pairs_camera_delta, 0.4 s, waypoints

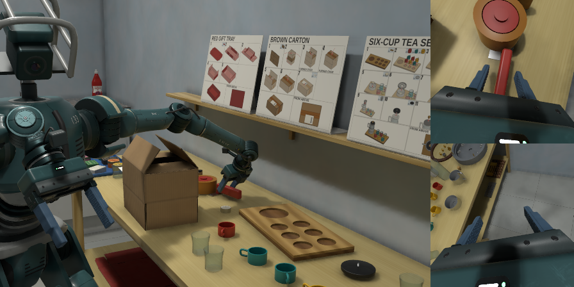R -217 141 822, 54 81 -21, -57 17 -80, 90. L 44 171 1930, -39 69 61, 77 -12 62, 55. Base. Camera 616, 1 -98 -21

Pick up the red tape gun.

R: position x=+0 y=+0 z=+0 | L: position x=-8 y=+16 z=+14 rotation rx=-0.1 ry=+0.1 rz=-0.2 | base forward=+0 left=+0 turn_left=+0.0
